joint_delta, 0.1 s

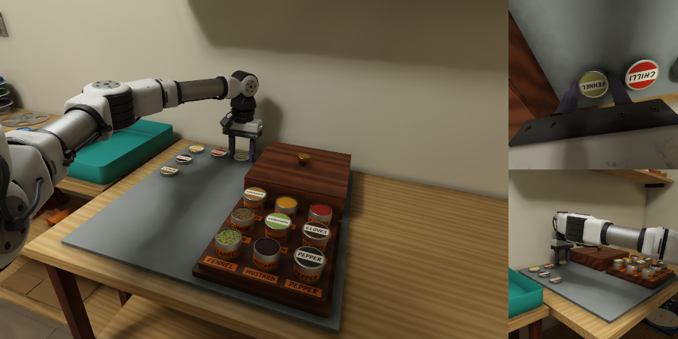R joints -22 93 92 57 86 90 145, 901 -73 886, -1 -1 -100, -1 100 -1, 52. Torso joints 608. Base. Camera 104 -367 1302, 84 26 -48, 32 -94 5

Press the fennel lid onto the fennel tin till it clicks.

R482522488545487517472483 B500500500
